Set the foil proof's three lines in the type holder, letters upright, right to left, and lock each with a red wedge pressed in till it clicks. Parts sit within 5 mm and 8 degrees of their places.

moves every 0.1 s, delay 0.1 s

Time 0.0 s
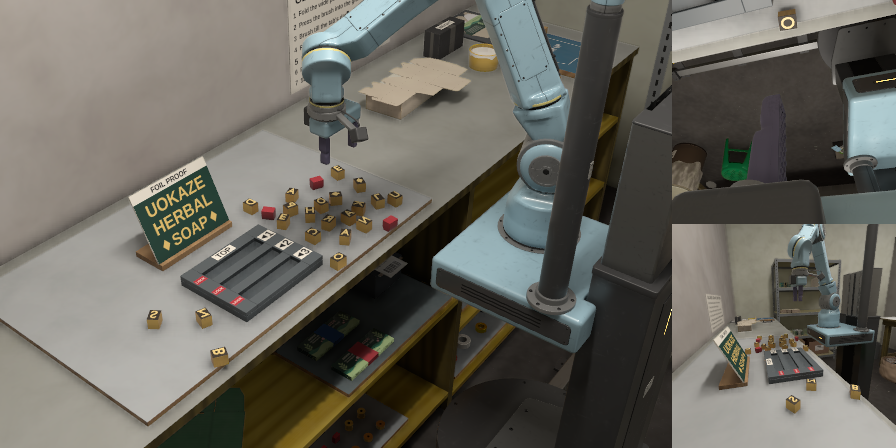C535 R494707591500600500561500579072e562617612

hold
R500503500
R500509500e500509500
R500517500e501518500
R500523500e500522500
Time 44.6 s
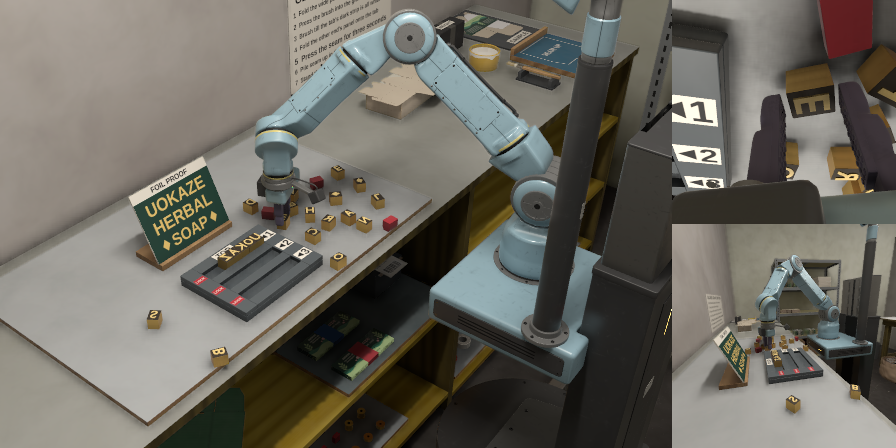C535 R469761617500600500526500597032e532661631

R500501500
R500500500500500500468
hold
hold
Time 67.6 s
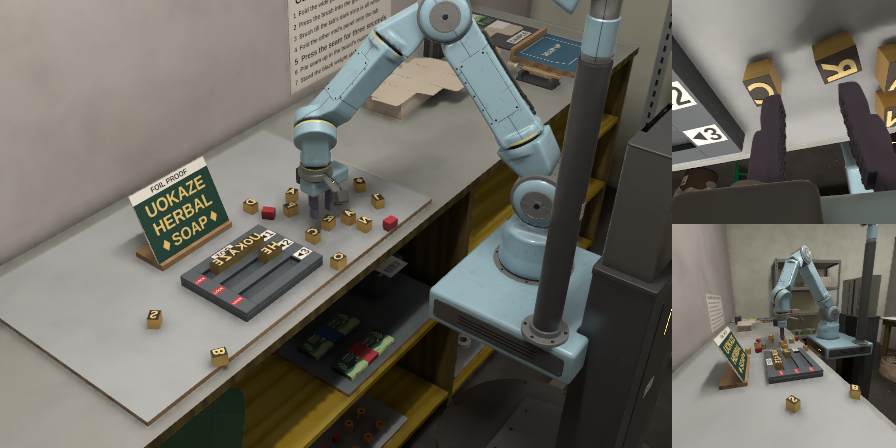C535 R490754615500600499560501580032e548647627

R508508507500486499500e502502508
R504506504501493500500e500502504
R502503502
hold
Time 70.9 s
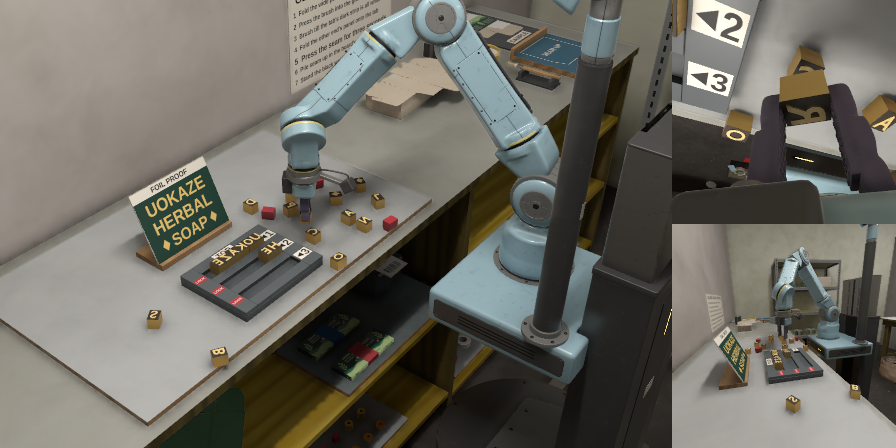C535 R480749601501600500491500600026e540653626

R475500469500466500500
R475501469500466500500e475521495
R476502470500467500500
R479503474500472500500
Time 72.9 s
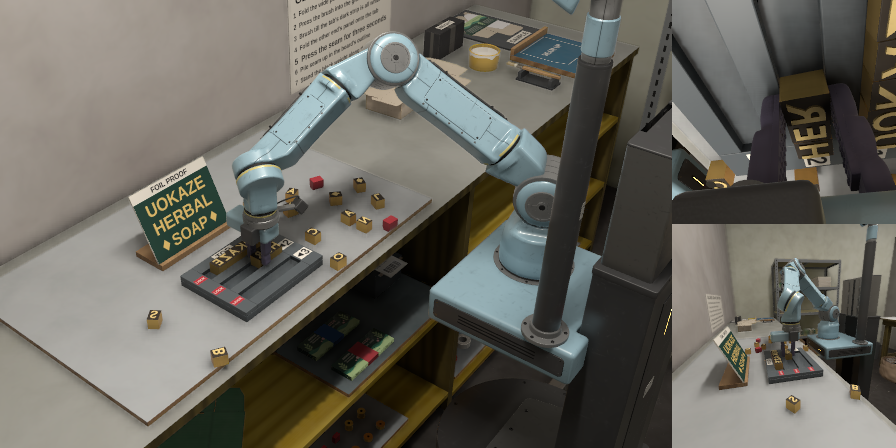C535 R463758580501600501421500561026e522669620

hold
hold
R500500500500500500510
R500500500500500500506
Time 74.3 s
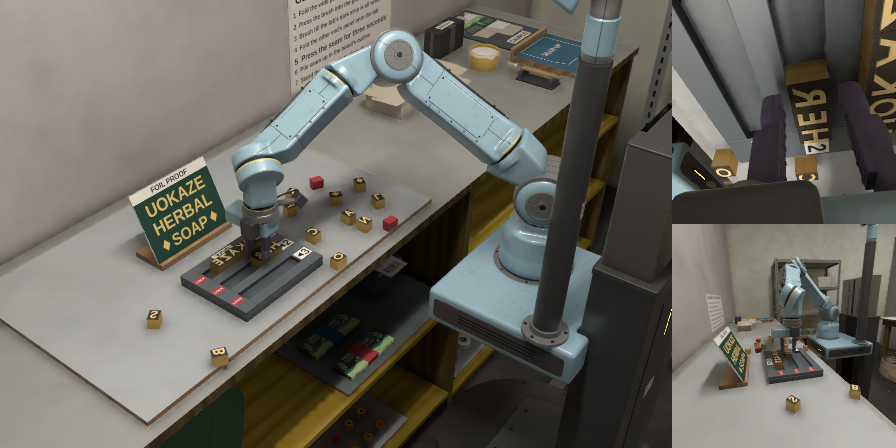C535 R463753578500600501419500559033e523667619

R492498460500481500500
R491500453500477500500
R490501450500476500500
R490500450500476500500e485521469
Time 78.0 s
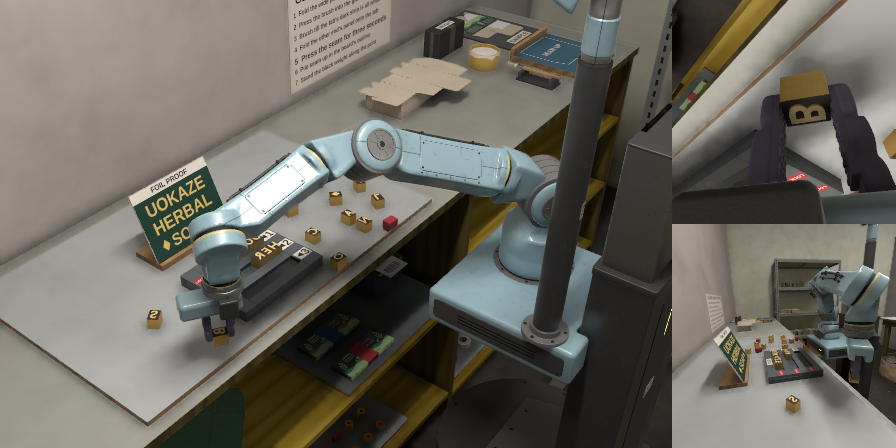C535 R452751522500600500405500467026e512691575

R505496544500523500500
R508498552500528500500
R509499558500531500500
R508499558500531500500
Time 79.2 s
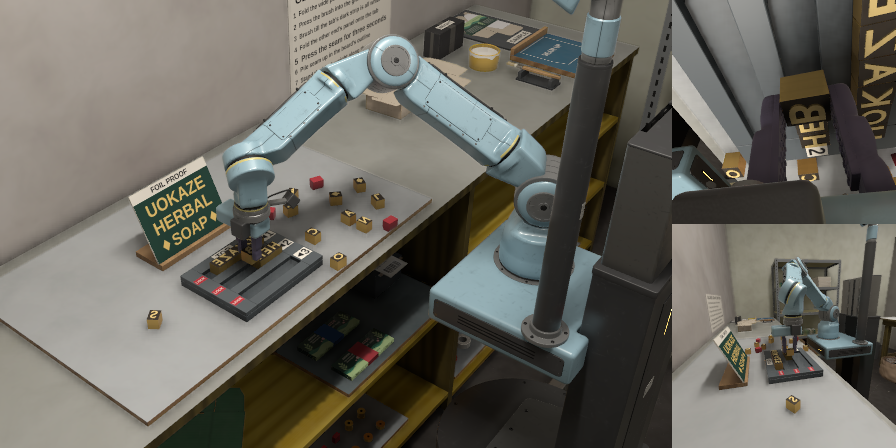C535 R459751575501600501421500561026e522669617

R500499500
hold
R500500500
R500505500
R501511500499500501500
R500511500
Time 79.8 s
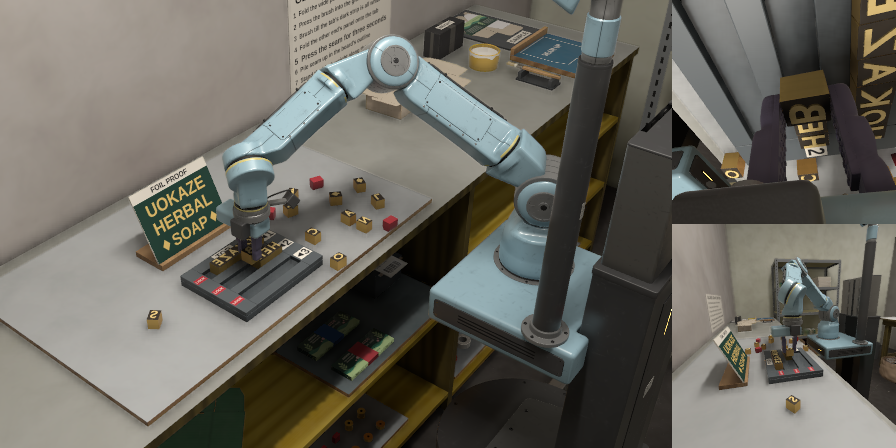C535 R459752575501600501421500561026e521669617

R500508500
R500508500
R501508500
R501506501
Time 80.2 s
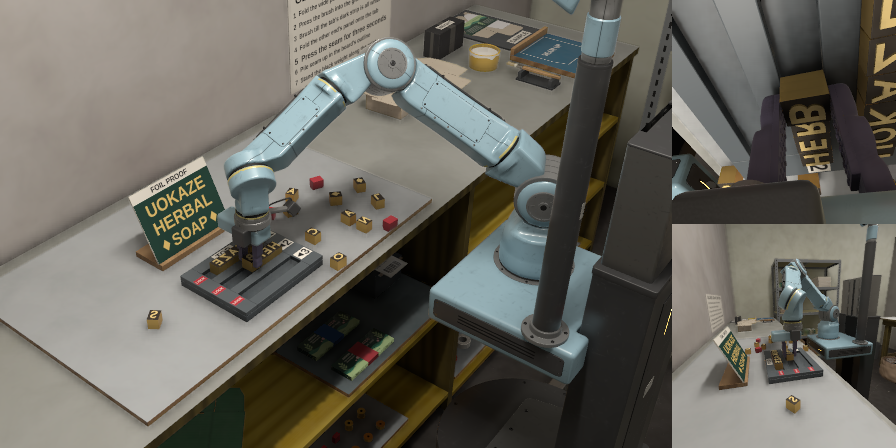C535 R459757575500600500421500561026e520671617

R501503501
R500501501
hold
R500500500
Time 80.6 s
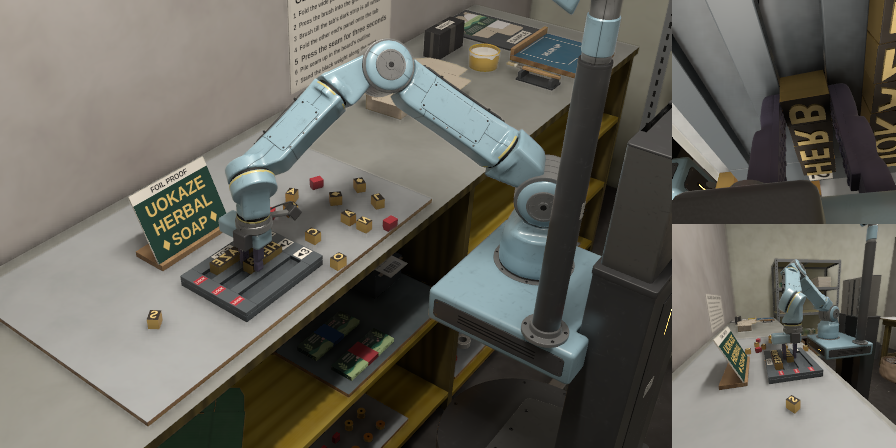C535 R459758576500600500421500561026e520671618

hold
R500500500500500500510
R500500500500500500506
hold
hold
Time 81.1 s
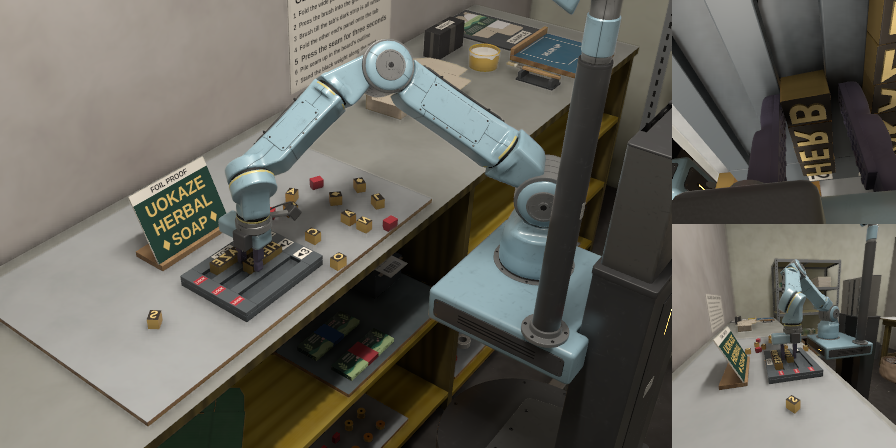C535 R459759576500600500421500561032e520671618

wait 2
R501494500
R501489500
R503486502
R506488506500500500505
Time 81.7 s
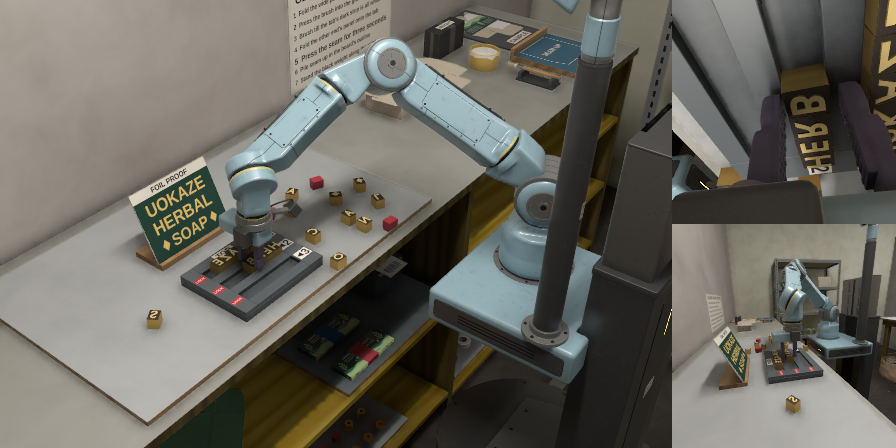C535 R460756576500600500421500561032e521670617

R515492514
R523495522500501500500e518484519
R531498531500502500500e524481525
R537499536e529479526
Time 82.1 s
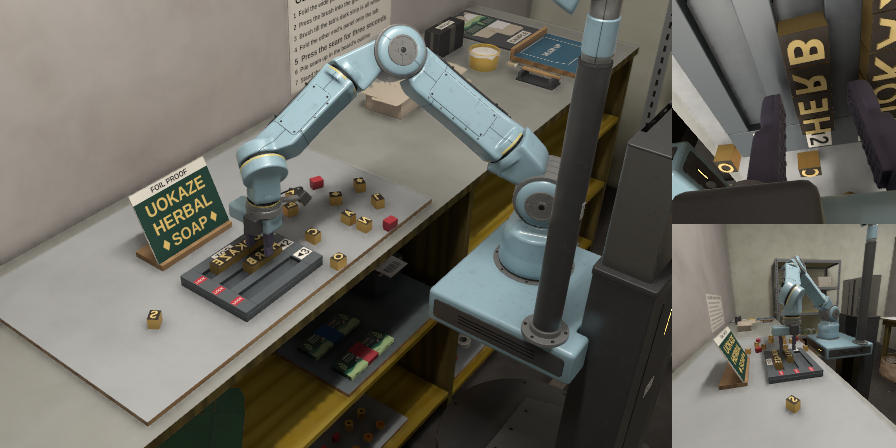C535 R466752581500600500421500562037e526664622

R540499538500501499500
R540500539500502499500
R540500539500502500500
R540500539500502500500
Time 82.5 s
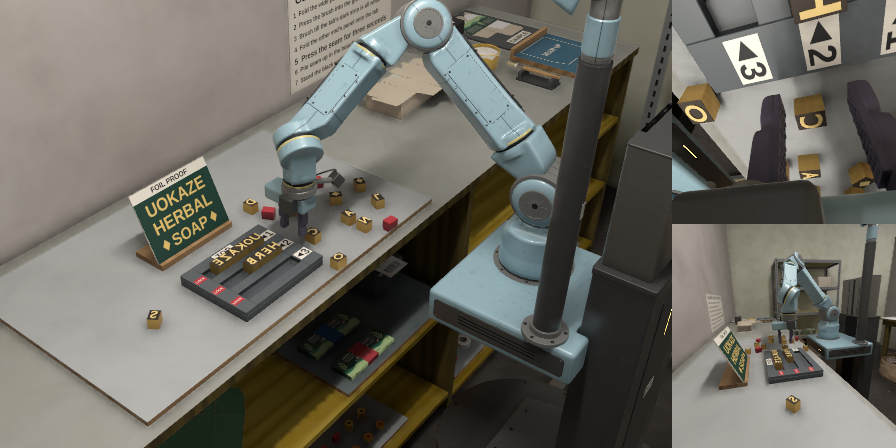C535 R485752600500600500423500564037e544653635

R539502538
R538505538500501500500e532488517
R533507532500501500500
R526508526500501499500
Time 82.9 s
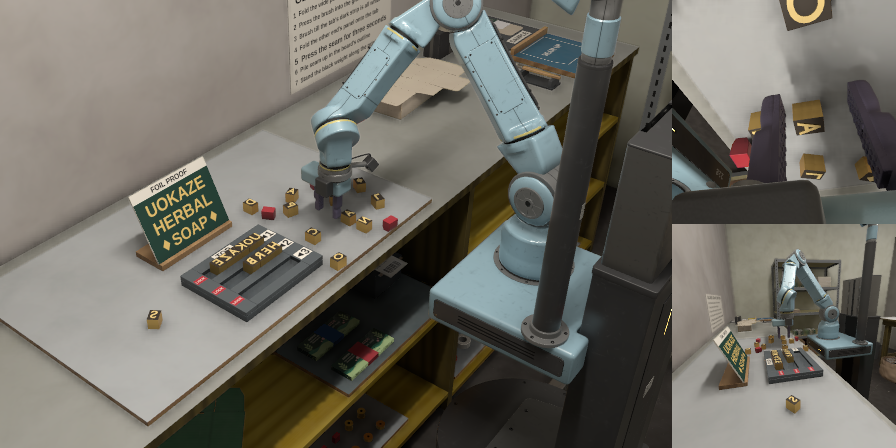C535 R501754617499600500425499566037e558647641

R516508515500501499500
R508506508
R503503503
hold
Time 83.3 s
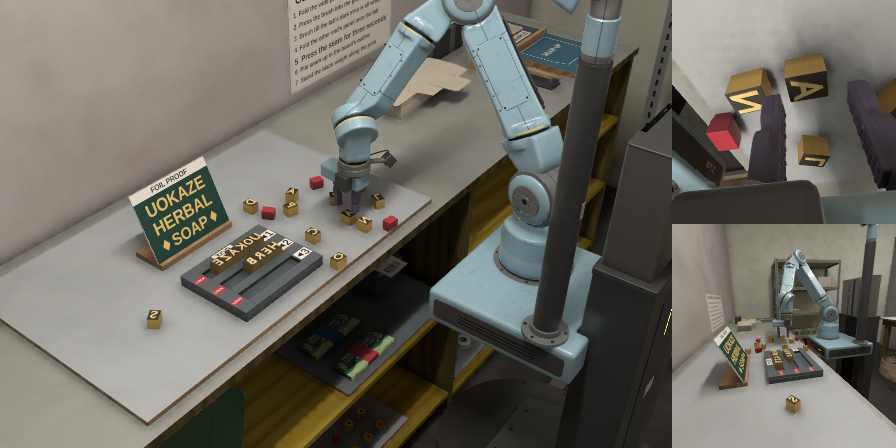C535 R507756623500600500425500566037e560646643

hold
hold
R500505500
R500511500
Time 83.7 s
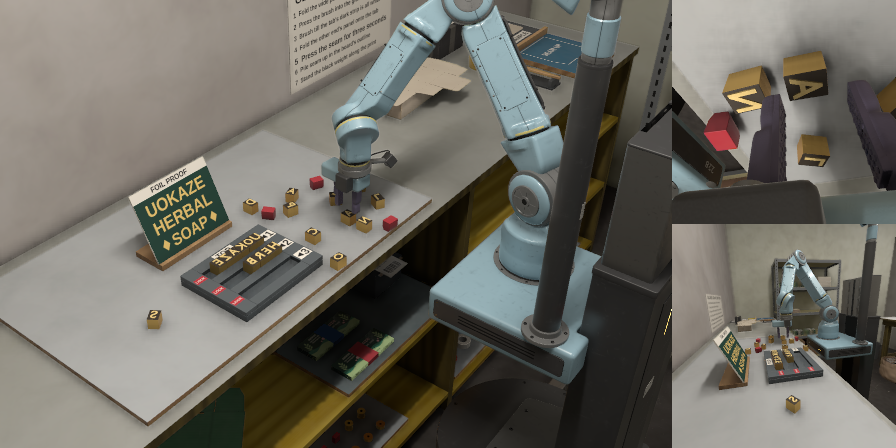C535 R508757623500600500425500566037e560646643

R499514500
R500513500
R500508500
hold
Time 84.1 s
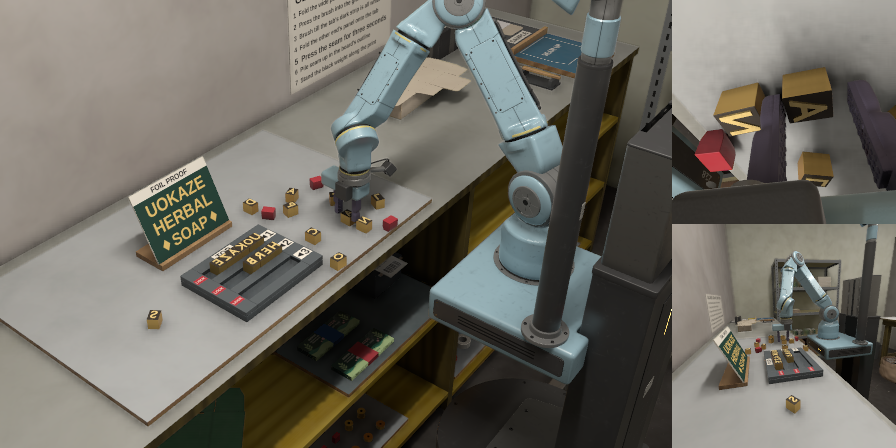C535 R507762623500600500425500566037e556649644

hold
R501500500500500500462
hold
R500500500
hold
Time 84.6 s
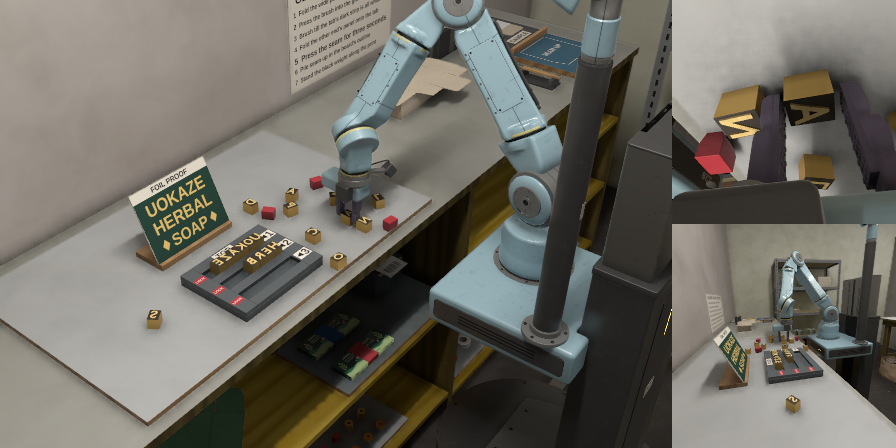C535 R508762623500600500425500566028e556649644

hold
hold
hold
hold
R500488500
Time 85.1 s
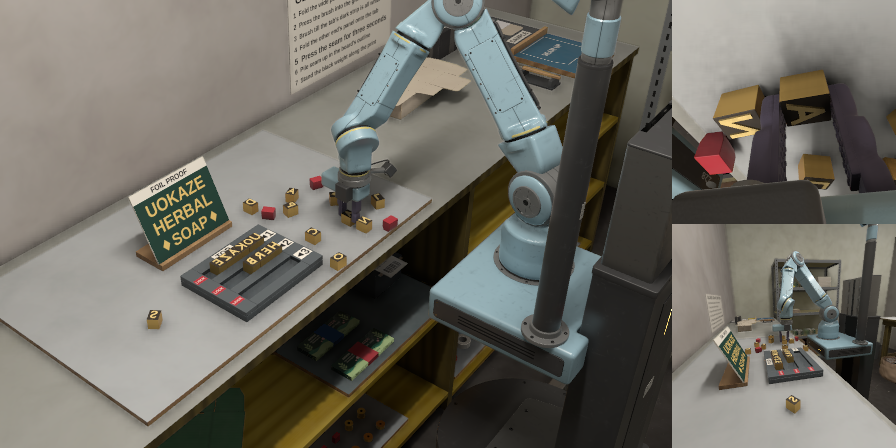C535 R508762623500600500425500566026e556649644

R500476500
R498471498
R495475495
R488482488
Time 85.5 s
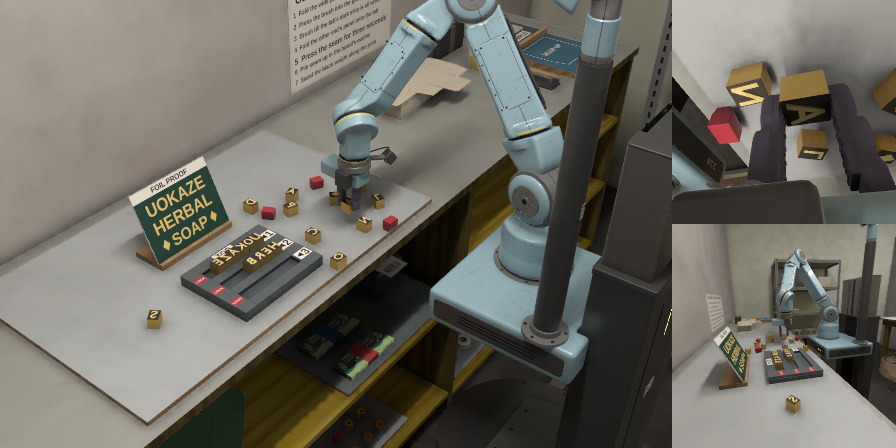C535 R507753622500600500425500566026e561645642

R480490481
R471496472500499500500
R466499466500498500500e468514493
R464500464
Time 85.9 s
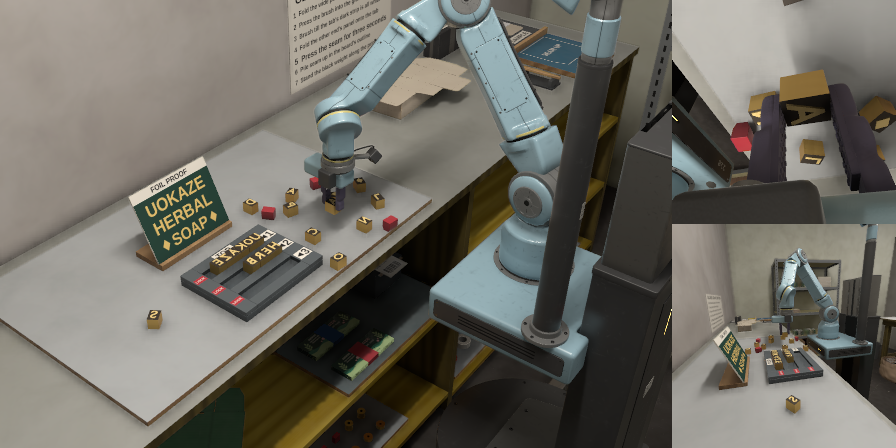C535 R495749610500600500424500565026e553648638

R463500464500499500500
R463500463500499501500
R462500463500498501500
R463499463
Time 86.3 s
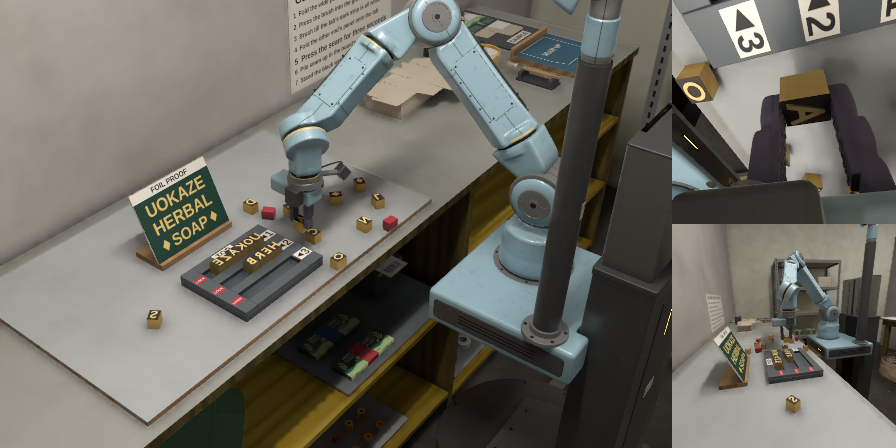C535 R481749597500600500423500564026e542653633

R463500463500499500500
R463501464500498500500
R464502465e470525476
R470503470500499501500e475523479
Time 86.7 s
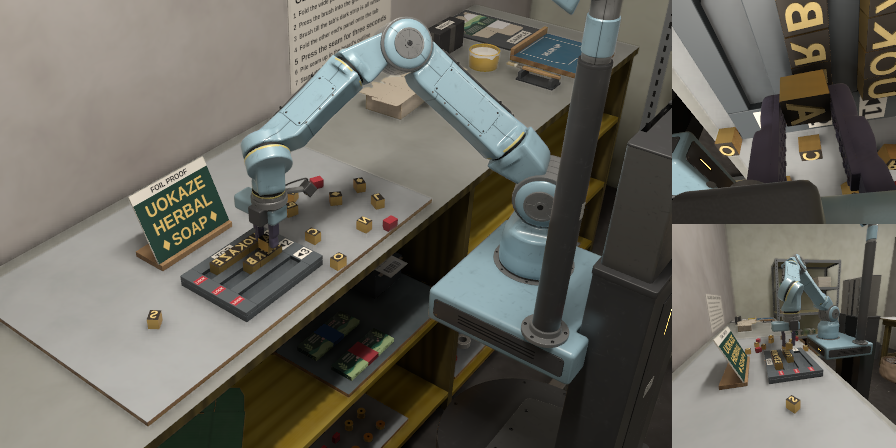C535 R463750579501600500422500562026e525665620

R477504476
R485504485
R492503493
R497501498500500500500
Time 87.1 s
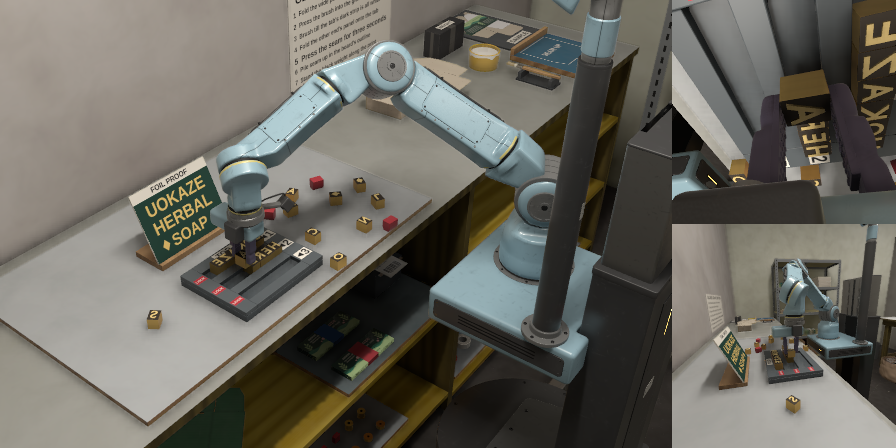C535 R456751571500600500421500562026e520671615

hold
hold
hold
R501505501500499500500
R501511501
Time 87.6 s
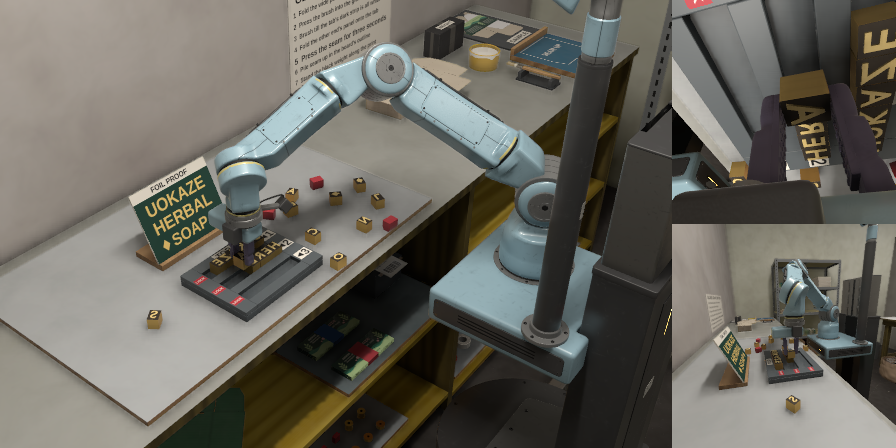C535 R456751571500600500421500562026e519672614

R500512501
R500509500
R501507500
R501507500
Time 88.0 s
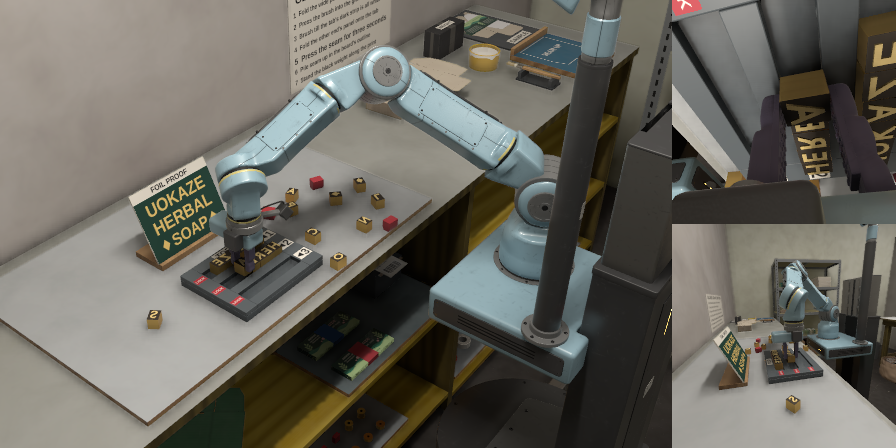C535 R456756571500600500421500561026e518673614

R500506501
R500504501
hold
hold
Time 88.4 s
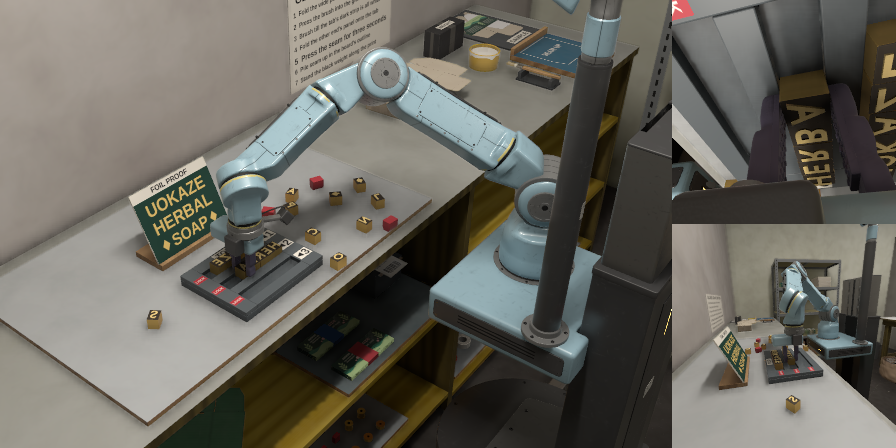C535 R456759571500600500421500561026e517674615

hold
R500500500500500500510
R500500500500500500506
hold
hold
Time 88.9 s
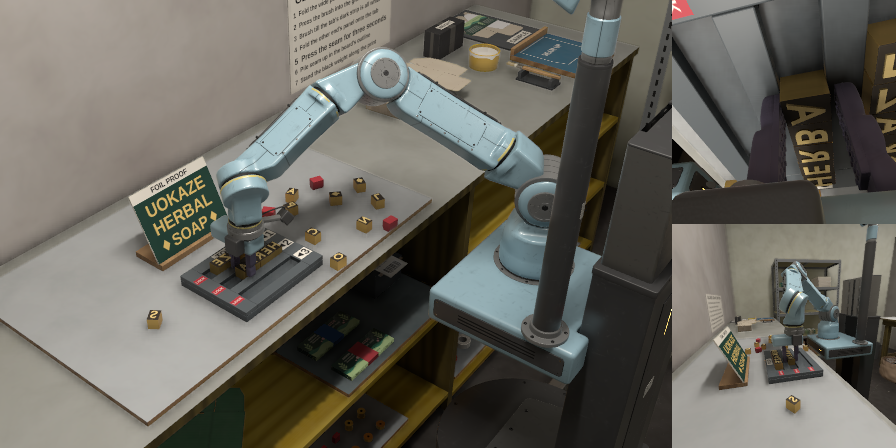C535 R456759572500600500421500561032e517674615

hold
hold
R500494500
R501488500
R504486502
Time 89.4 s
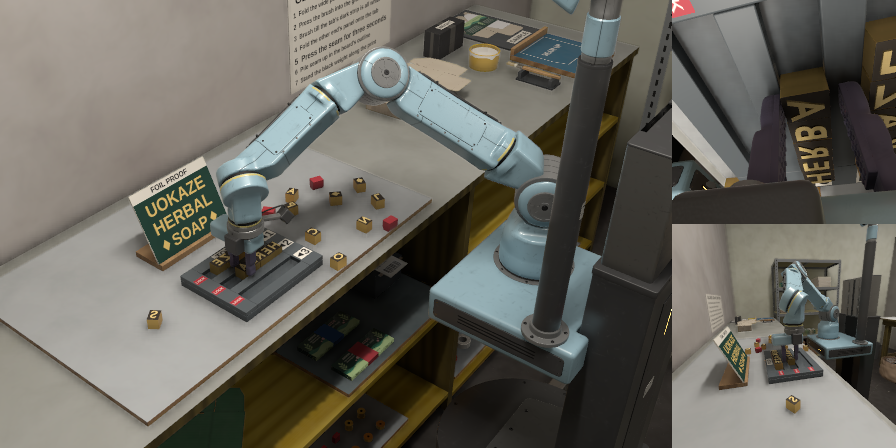C535 R456756572500600500421500561032e518673614

R507488506500501500505
R515492515500503500500
R524495523500505500500
R532498532500507500500e524479526
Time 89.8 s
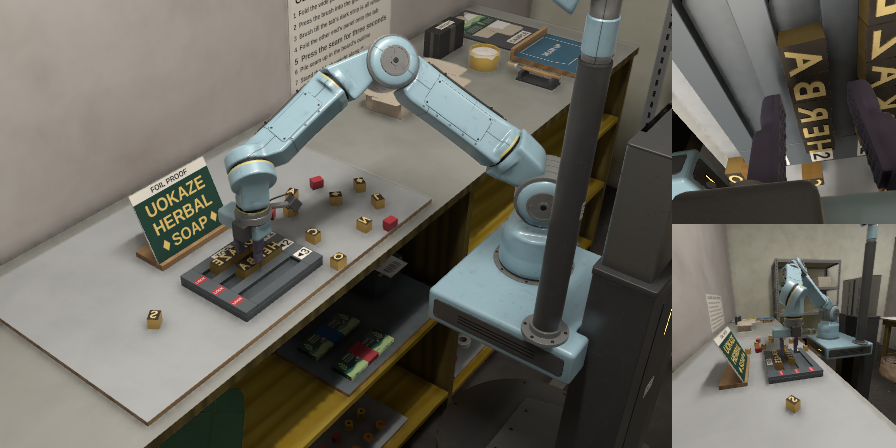C535 R461753576500600500423500563037e522669617

R538499537500508500500
R540500540500508499500
R540499540500508499500
R541500541500508500500
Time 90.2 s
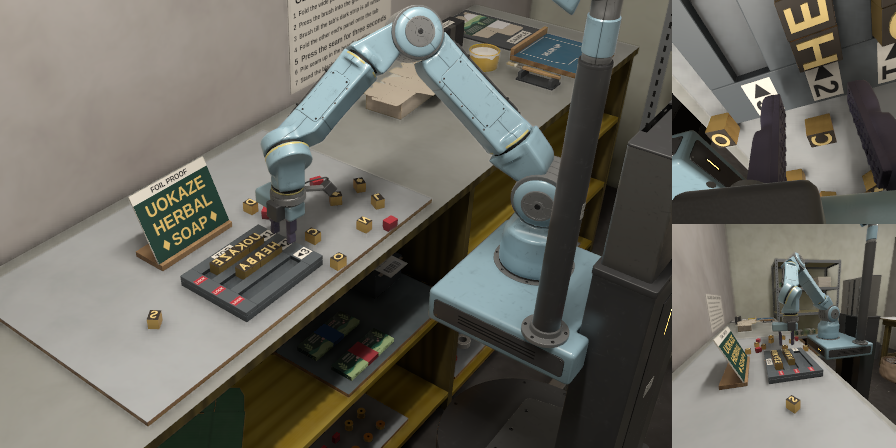C535 R477752592500600500430500572037e534659628

R542500541500508500500
R541500540500508499500e536482518
R540500540500508499500e536483516
R541500541500509500500e537483512
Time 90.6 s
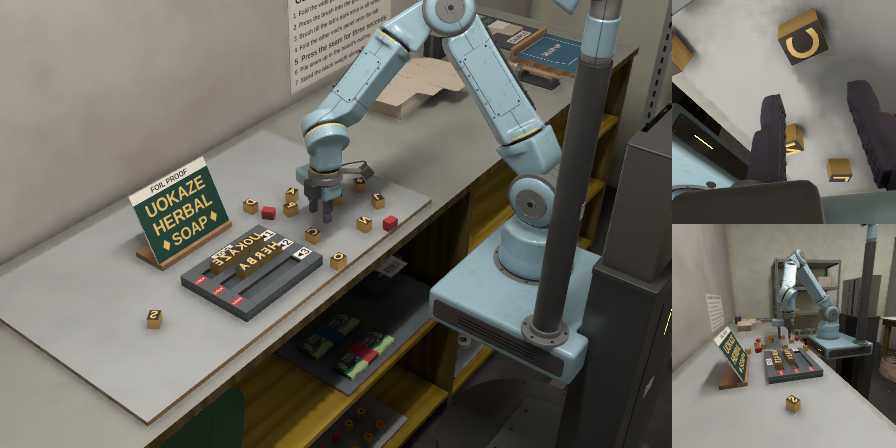C535 R495752610500600500440500580037e549649636

R541500540500509500500e537485509
R540502540500508500500
R538504538500507500500
R533507533500506499500
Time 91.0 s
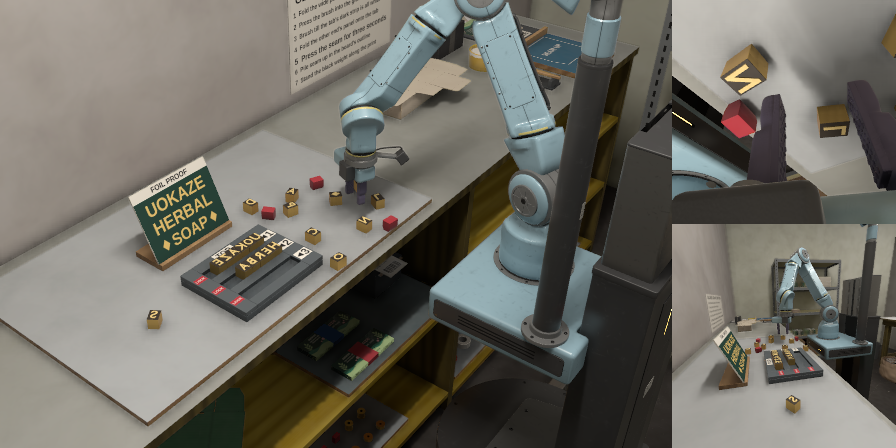C535 R513753628500600500451500587037e566643640

R526508526500505499500
R517507516501504500500
R509505508501502500500
R502503503
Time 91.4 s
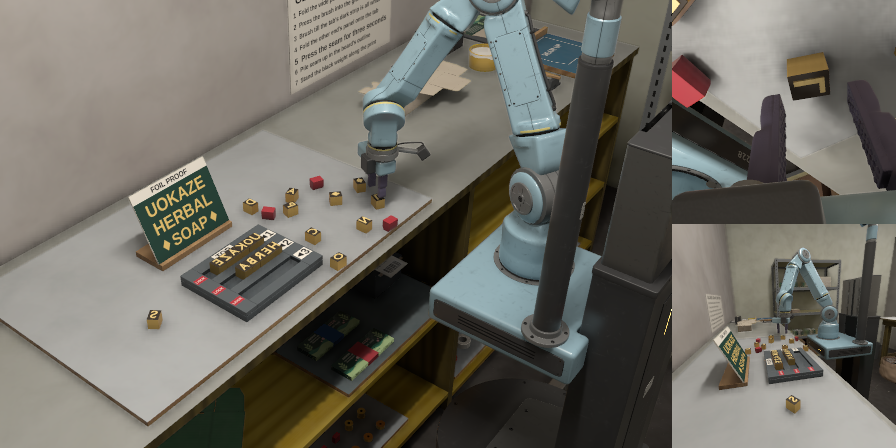C535 R523756637500600500457500590037e573641643

hold
R500500500
hold
R500501500
R500506500
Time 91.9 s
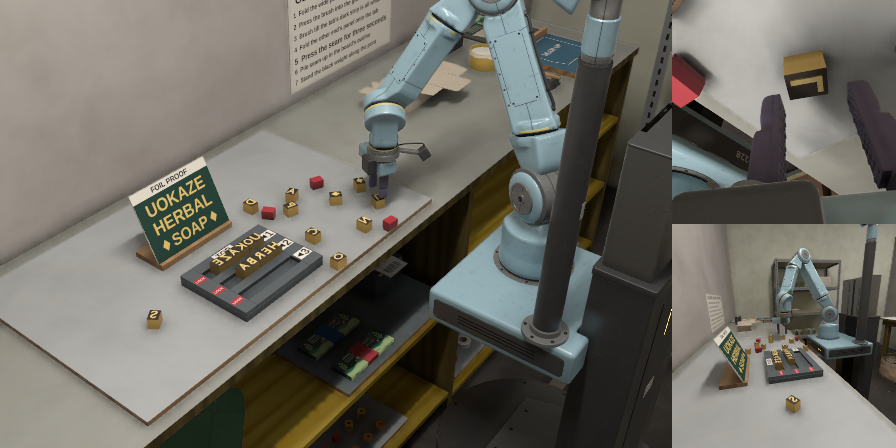C535 R523756638500600500457500590037e573641643

R500511499499500500500
R500513499
R500513500
R500509500
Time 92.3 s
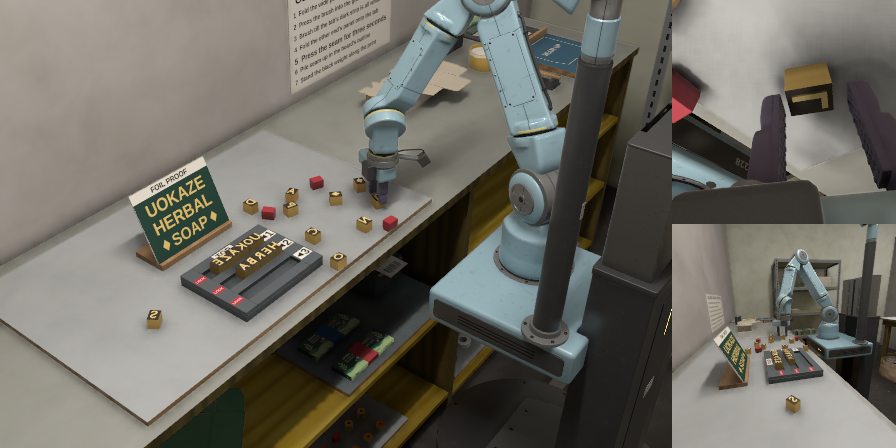C535 R523762638500600499457501590037e569644645

hold
hold
R500499500500500500463
hold
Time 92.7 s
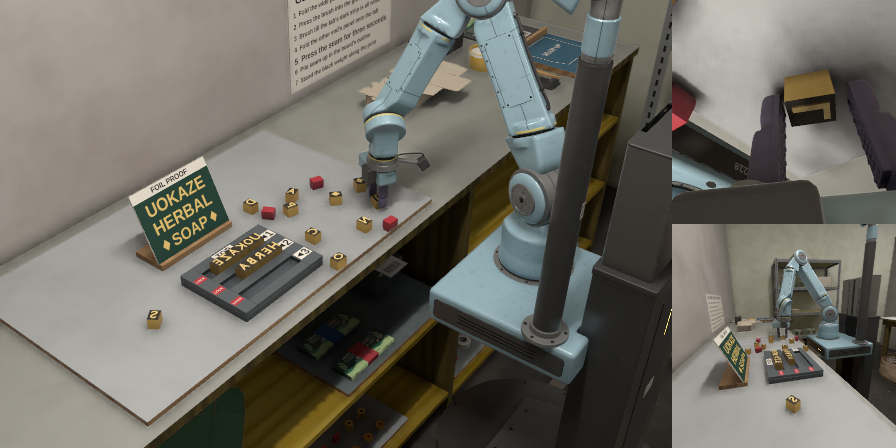C535 R523762638500600499457501590037e568644646

R500500500
hold
hold
hold
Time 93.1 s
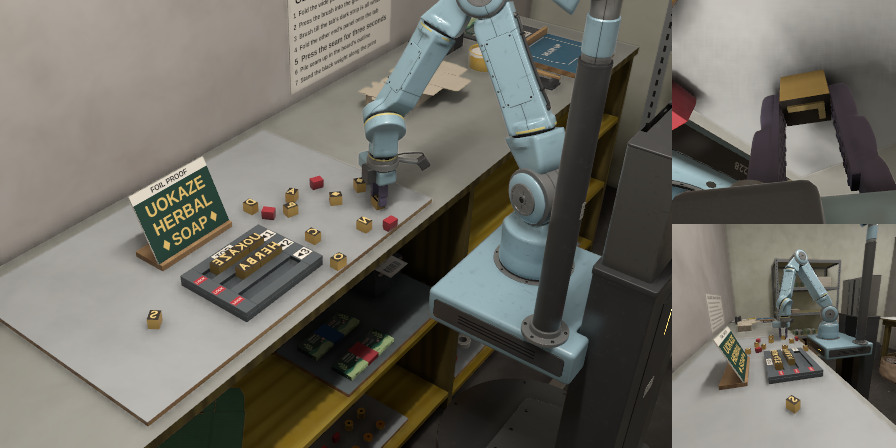C535 R523762638500600499457501590026e568644645

R500489500
R500477500
R499472498500502500500
R495474495500505500500
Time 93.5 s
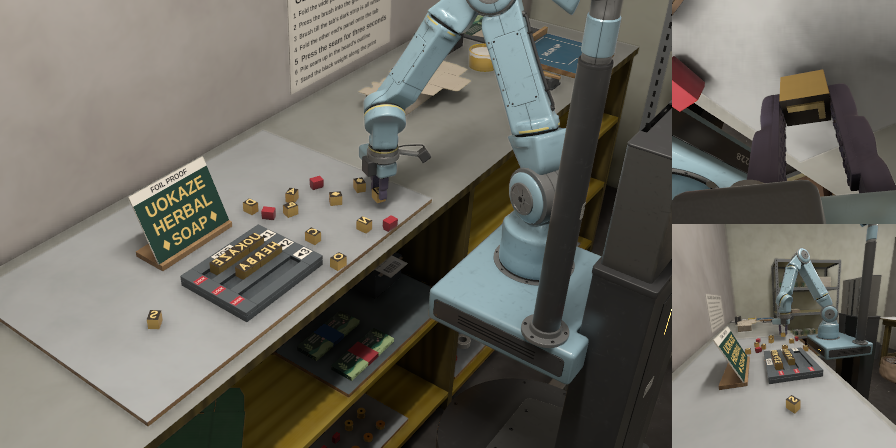C535 R523756638500600499457501590026e572642644

R487481490500512500500
R480489483500520500500
R471496475500528500500e478503491
R466499470500534500500
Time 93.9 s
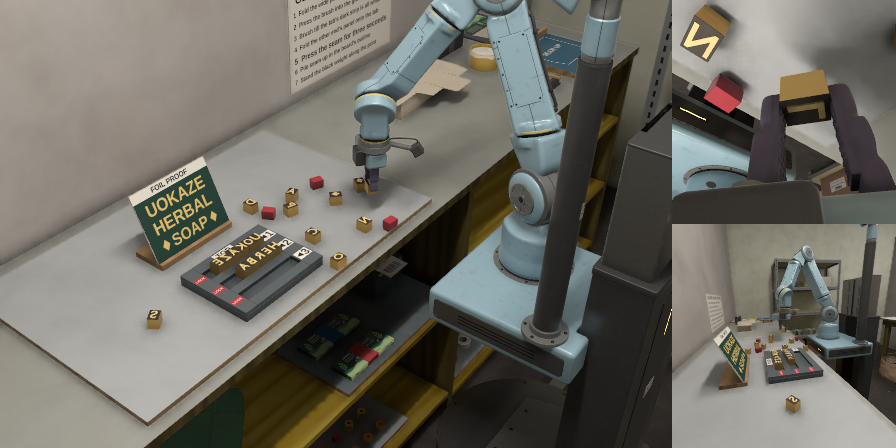C535 R516749632500600500479501598026e574639638

R463500468500536500500
R463500467500538500500
R463500468500538500500
R463500468500537500500
